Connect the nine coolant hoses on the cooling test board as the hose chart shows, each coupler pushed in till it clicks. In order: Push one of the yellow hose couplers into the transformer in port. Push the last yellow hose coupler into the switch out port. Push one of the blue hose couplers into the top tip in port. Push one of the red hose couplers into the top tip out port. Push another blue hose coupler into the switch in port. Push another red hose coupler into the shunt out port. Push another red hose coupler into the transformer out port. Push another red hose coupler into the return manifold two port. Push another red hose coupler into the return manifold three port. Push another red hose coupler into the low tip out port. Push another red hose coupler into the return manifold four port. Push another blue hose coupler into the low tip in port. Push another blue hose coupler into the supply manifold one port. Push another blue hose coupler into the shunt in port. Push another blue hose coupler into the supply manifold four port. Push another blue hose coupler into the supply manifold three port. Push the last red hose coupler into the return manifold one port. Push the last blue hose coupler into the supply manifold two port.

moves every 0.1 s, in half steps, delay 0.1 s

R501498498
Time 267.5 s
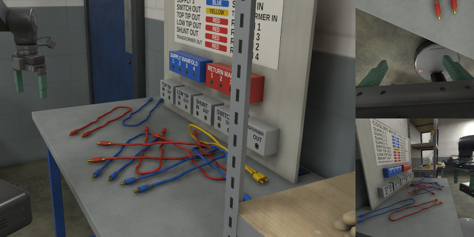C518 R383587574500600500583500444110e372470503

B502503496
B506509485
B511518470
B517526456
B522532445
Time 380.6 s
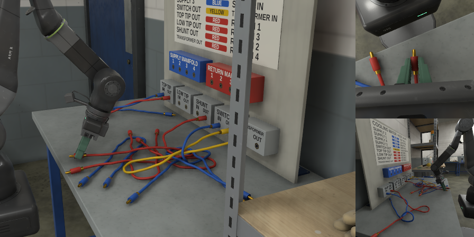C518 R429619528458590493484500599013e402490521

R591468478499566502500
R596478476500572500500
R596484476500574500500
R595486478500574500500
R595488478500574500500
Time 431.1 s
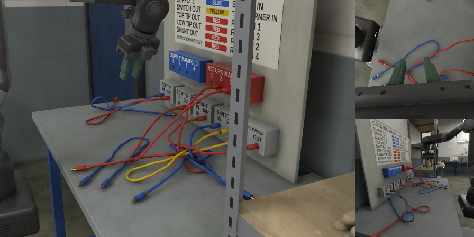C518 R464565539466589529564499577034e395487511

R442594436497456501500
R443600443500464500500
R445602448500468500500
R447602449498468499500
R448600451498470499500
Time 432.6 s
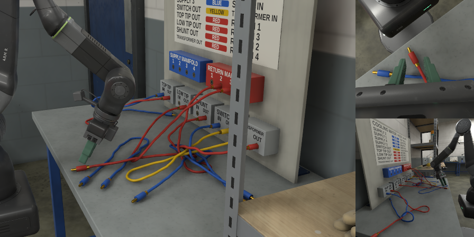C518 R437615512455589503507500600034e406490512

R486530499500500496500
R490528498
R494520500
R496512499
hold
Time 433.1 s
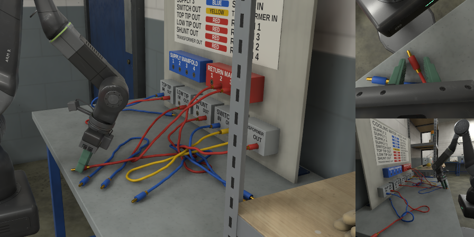C518 R434622512457590503507500600034e409491514

hold
hold
R499500502500500500466
hold
hold
hold
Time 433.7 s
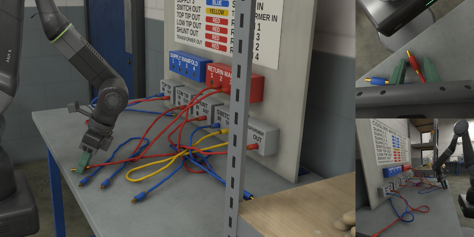C518 R434623512457590503507500600034e409491514

hold
hold
hold
hold
R499486497
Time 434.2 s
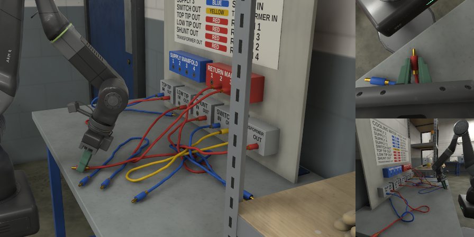C518 R434623512457590503507500600013e409491514

R501462496500504500500
R503434493500512500500
R501410486500524500500
R496396477500536500500
R493390474501546503500
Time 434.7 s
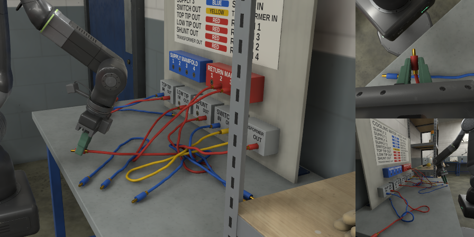C518 R435606509459591508520500598013e397487509

R500394474501556503500
R514402475501566503500
R528416479501572503500
R537432482501576503500
R548444489501576503500
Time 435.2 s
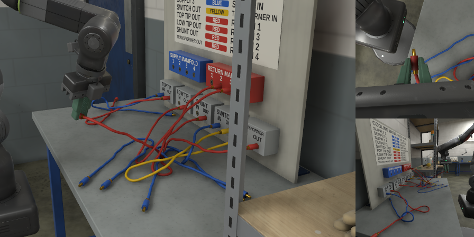C518 R439580502470590532572499570013e377484504

R559450493500576500500
R571454500500576500500
R583454507502574501500
R595456514502572501500
R602460519500568500500
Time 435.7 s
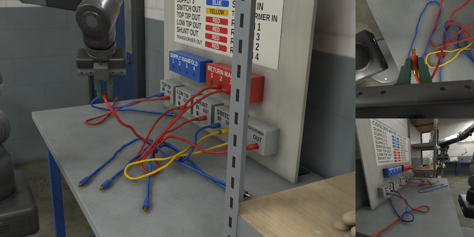C518 R458566502498589545600500505014e375484503

R606462525501564498500
R607466528501560498500
R607476530501558498500
R610488531501556498500
R610504533499552497500
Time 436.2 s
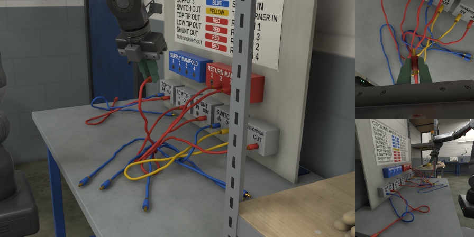C518 R488558509523589540585501448014e384485503

R607520534499548497500
R604532535499544497500
R602542536501540498500
R598544539501532498500
R594544540499526497500
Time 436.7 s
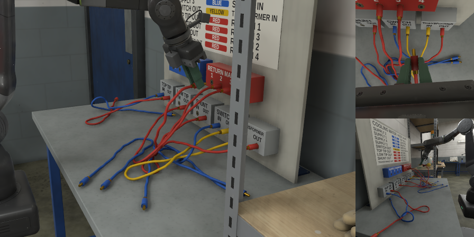C518 R517565518537589527556501417014e403489507

R580538536499518497500
R561528531499508497500
R535516520
R512506509
hold
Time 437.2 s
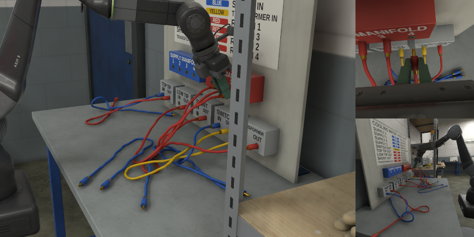C518 R535573525541589522546500411014e420496513

hold
hold
R508500507499500502500
R516500513496500505500
R519500512
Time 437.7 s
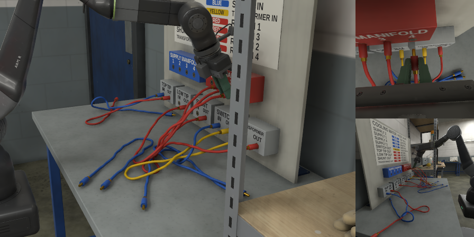C518 R536573526540589521546500411014e422497513

R517500511
R521498513
R526498515
R529498518503500497500
R529498518503500493500
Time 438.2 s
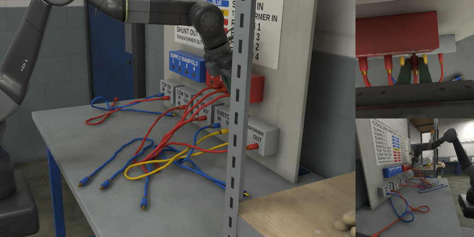C518 R542573529538590520546500411014e428501515

R512498507502500494500
R498498499501500498500
R494498498
hold
hold
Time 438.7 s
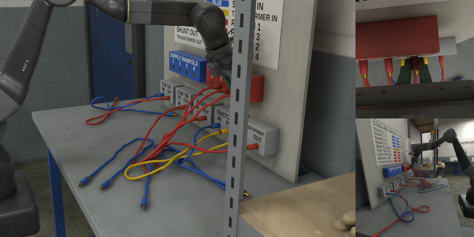C518 R543574530539590521546500411013e429501516

hold
hold
hold
R494496500
hold
hold
R496498500
hold
hold
hold
R497498501
hold
hold
hold
R497498501500500500512
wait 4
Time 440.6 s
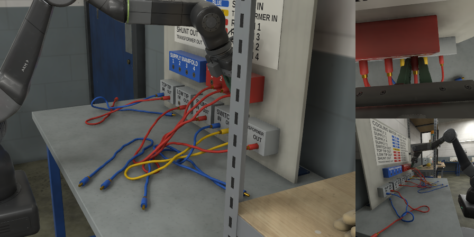C518 R543574530539590521546500411013e429501516

hold
R494494498
R485476494500502500500
R472452489500506500500
R456430480498520499500
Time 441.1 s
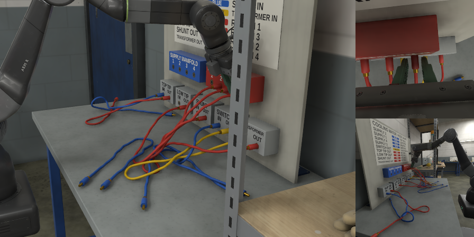C518 R542572529539590521546500411025e427500515

R441416474500536500500
R430414470500550500500
R423424465500562500500
R423444467500568500500
R423462467498572499500
